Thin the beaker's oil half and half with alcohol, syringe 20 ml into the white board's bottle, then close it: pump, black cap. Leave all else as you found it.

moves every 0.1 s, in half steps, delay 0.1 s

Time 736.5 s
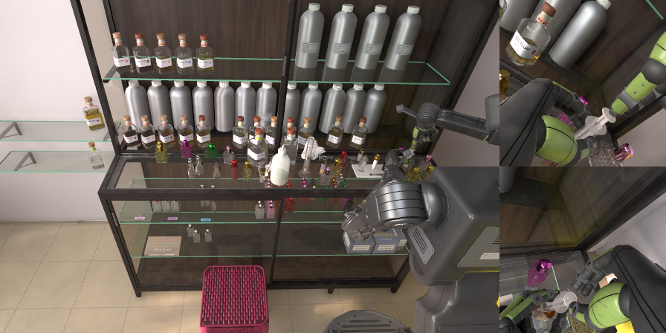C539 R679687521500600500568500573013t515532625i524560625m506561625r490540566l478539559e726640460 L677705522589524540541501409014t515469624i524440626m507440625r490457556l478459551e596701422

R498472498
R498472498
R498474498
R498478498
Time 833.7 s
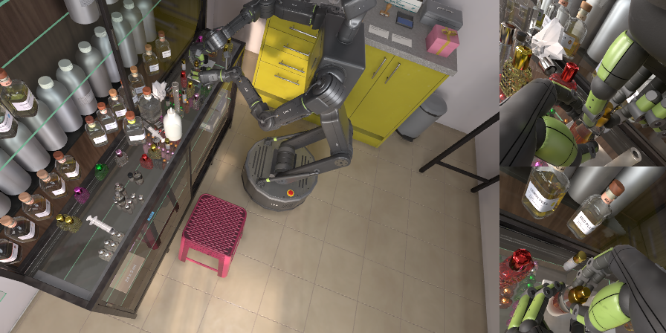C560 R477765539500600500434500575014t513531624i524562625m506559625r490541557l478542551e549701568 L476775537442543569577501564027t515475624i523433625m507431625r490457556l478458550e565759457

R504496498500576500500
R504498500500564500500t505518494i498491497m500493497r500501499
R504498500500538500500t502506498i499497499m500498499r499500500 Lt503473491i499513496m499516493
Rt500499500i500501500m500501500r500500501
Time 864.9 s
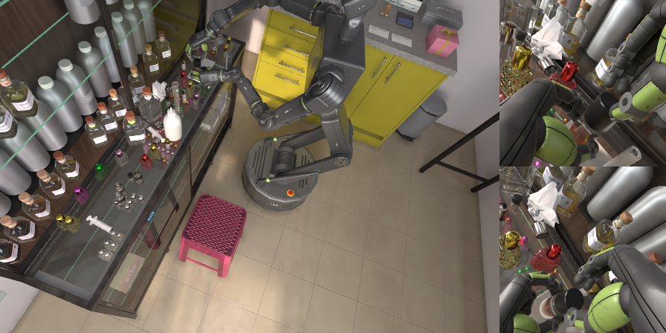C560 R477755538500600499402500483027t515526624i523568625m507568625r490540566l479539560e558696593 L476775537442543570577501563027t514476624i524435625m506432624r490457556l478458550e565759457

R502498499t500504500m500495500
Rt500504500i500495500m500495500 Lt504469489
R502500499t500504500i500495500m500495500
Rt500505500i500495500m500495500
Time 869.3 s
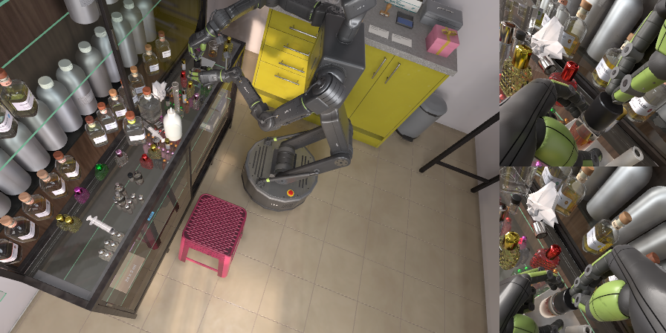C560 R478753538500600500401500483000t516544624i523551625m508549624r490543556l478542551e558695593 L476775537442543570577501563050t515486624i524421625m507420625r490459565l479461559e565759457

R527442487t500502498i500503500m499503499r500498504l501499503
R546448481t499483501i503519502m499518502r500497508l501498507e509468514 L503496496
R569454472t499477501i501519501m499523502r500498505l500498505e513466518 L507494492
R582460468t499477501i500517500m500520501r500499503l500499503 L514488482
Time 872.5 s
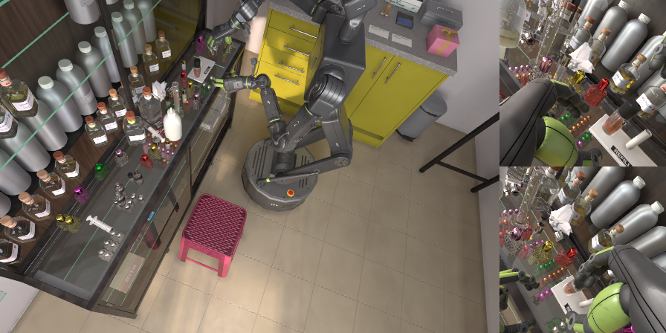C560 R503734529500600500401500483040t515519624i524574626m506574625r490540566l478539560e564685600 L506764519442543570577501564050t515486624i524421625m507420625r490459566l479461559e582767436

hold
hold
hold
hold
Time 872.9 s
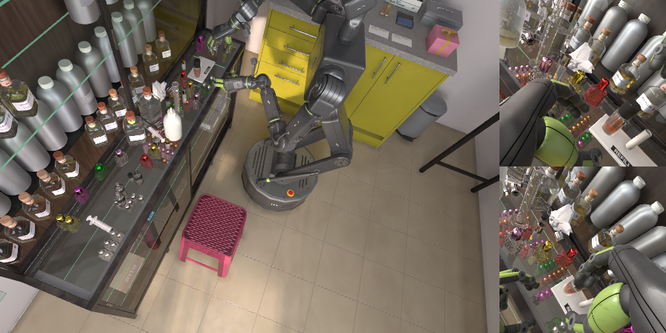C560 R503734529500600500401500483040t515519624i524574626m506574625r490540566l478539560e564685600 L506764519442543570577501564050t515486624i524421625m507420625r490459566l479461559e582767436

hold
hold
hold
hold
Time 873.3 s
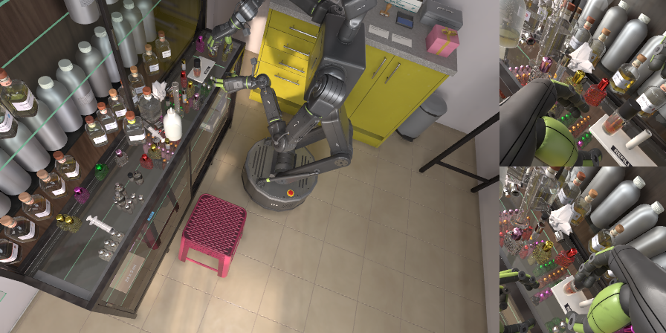C560 R503734529500600500401500483040t515519624i524574626m506574625r490540566l478539560e564685600 L506764519442543570577501564050t515486624i524421625m507420625r490459566l479461559e582767436

done
